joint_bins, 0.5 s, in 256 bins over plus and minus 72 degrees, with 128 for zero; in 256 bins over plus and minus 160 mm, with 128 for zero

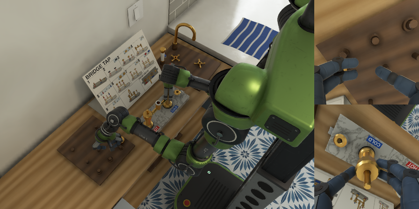R joints -34 7 103 -41 -103 -105, 472 -45 132, 0 1 -100, -60 80 1, 36, tips 0 -27 144, 12 26 146, -12 26 146. L joints 7 5 93 -33 -75 -123, 528 334 59, 0 0 -100, 48 88 0, 28, tips 0 23 129, 12 -22 130, -12 -22 131. Torso joints 780. Base. Camera -10 644 1262, 35 -44 -83, -78 -62 0

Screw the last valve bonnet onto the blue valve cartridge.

128 130 125 127 121 137 42 128 128 128 128 128 128 128 128 128 128 128 128 128 128 128 56 128 128 128 128 128 128 128 128 128 128 128 128 128
